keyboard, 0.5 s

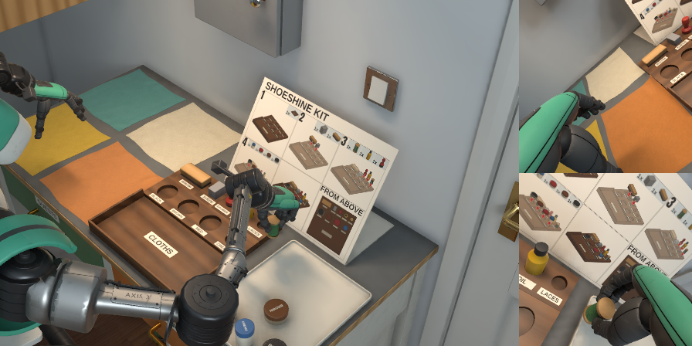R 40 1068 1083, 0 100 0, 71 0 71, 18, tips 16 29 124, 24 63 125, 6 61 126, -10 42 56, -22 41 51. L -481 959 1312, 0 100 0, -74 0 -67, 96, tips 15 12 123, 21 -106 124, 4 -106 125, -13 -107 122, -28 -104 102. Base. Camera 1172, 0 65 76, 100 -1 0

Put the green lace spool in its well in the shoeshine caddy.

R> a22 f19 w70 q1 x15
